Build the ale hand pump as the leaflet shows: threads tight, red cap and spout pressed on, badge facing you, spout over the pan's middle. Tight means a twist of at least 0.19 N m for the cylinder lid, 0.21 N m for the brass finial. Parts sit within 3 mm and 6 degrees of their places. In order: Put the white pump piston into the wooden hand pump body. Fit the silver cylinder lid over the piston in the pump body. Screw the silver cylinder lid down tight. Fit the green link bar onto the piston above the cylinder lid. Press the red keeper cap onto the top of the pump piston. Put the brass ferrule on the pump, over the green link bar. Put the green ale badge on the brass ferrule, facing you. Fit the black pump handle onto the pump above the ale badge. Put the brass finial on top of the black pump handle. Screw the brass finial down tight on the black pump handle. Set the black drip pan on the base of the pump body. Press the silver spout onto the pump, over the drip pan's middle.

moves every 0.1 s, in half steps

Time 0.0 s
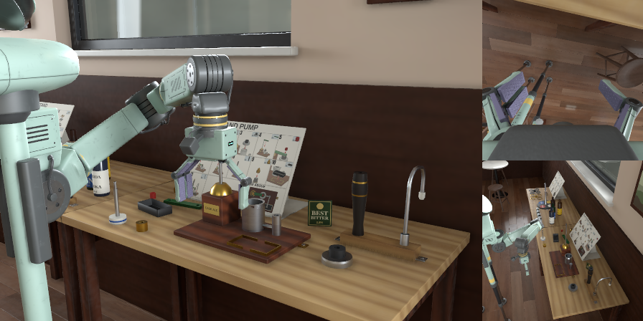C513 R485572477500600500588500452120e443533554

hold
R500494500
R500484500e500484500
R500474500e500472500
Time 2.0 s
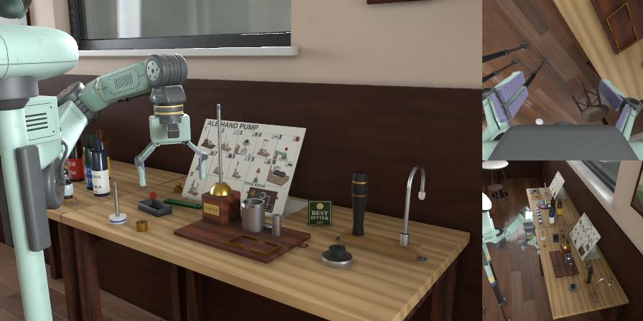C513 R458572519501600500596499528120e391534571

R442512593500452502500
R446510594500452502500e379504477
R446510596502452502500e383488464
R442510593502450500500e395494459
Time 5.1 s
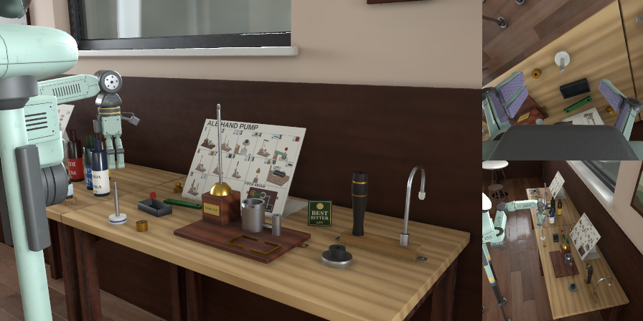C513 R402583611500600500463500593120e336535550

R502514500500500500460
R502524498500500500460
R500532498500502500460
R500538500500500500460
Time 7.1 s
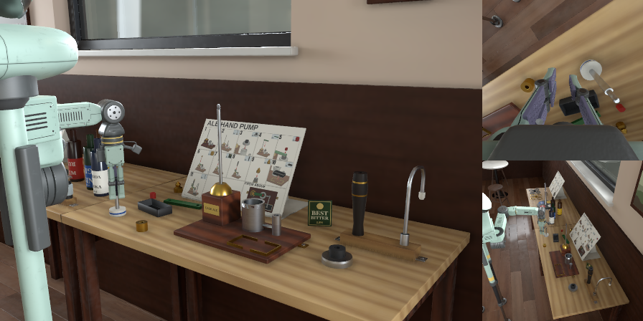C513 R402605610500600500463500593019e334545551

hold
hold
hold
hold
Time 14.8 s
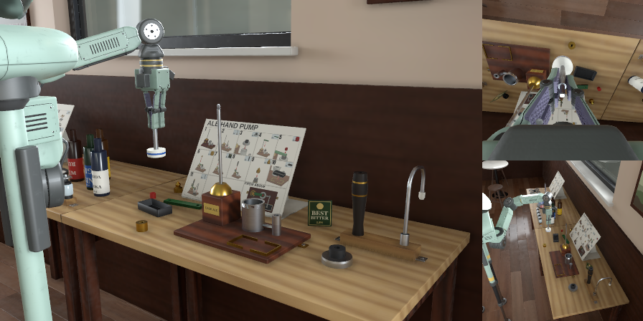C513 R440548592500600500414500551011e361517556

R583466449500466500500e563488517
R586484457500466500500e567492520
R589506474500466500500e570506524
R598520482500466500500e580514529
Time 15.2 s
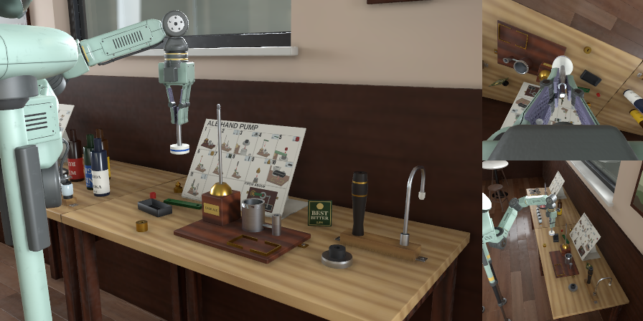C513 R458546584499600500404499528011e375515560

R601538491500466498500e582516525
R603546497500466498500
R602548499500466498500
R604548499500466498500
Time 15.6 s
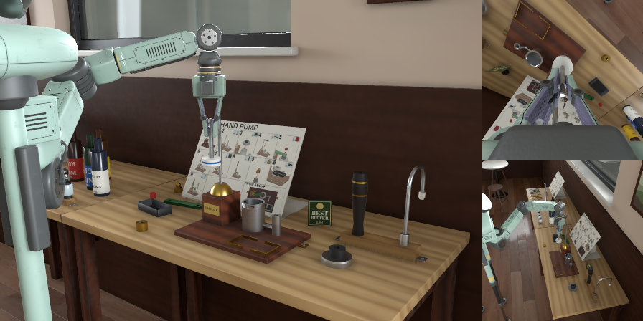C513 R481555584499600499400499503011e393517564

R602550499502464498500
R596550500502466498500
R584554501502468498500
R572560500500468500500
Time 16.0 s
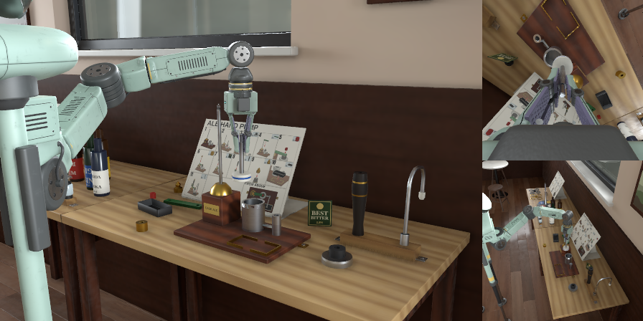C513 R500567583499600500402499478011e412521564

R554560501500472498500
R534552503502478498500
R516538503502486498500
R504524500500492500500
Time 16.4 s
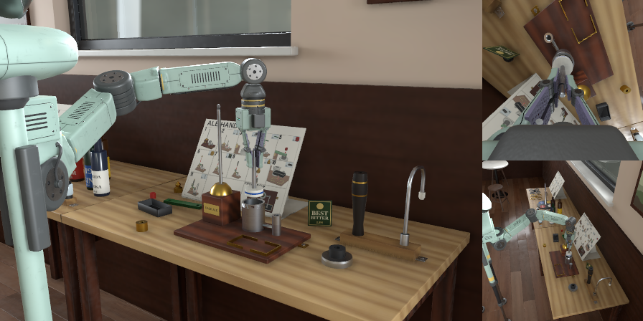C513 R507577583500600500406500465011e419526565

R500512500500496500500
R500504500
hold
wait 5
R498502502
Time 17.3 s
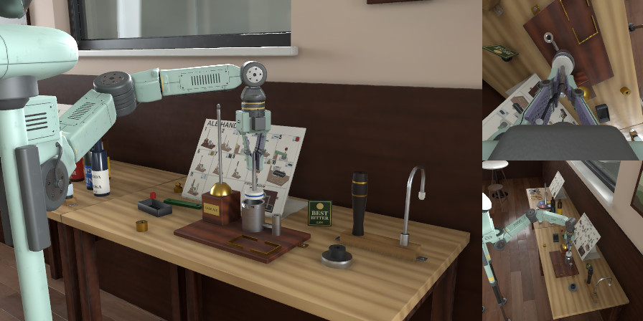C513 R507578583500600500407500464011e419527565

R498504502498500498500
R496506502
R496508502
R496508502
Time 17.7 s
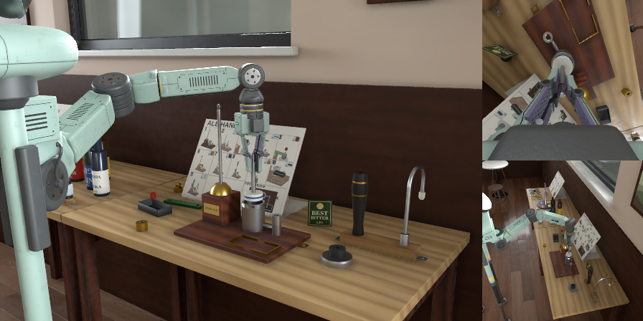C513 R506579584501600500407501464011e417527566

R498508502
R498508502
R500510500
R500510500
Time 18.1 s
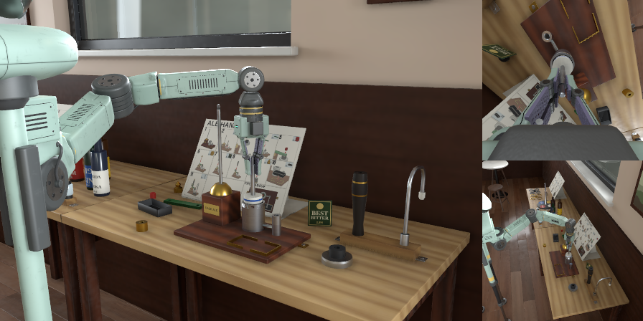C513 R506582584501600499407500463011e417528566

R500508500
R500504500
R500502500
hold
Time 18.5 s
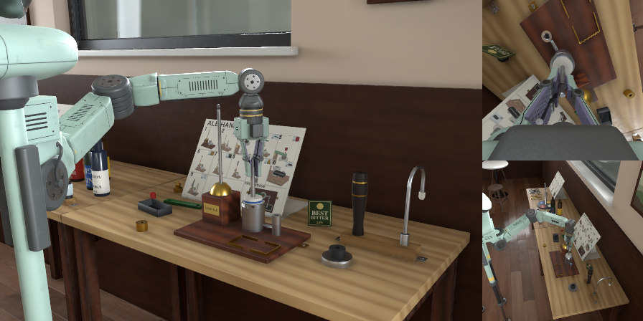C513 R506583584501600500407500464011e417529567

hold
hold
R500506500
R500516500
R500532500
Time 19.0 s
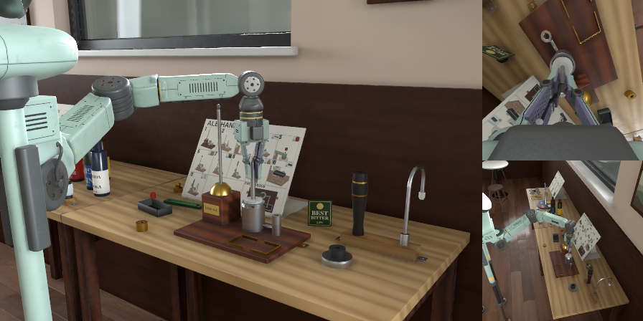C513 R506585584501600500407501464011e417529567

R500544500
R500552500
R500554500
R498544500
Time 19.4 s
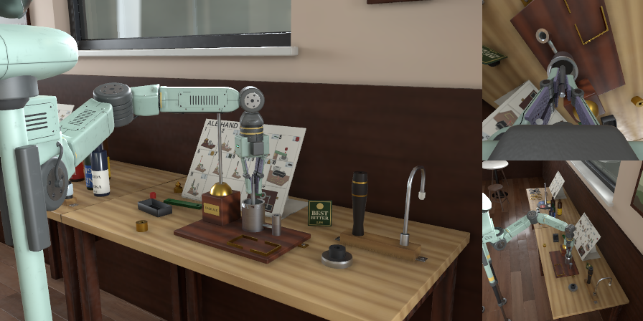C513 R506596584501600499407500464011e416534569

R498532500
R500516500
hold
R500500500
R500500500
hold
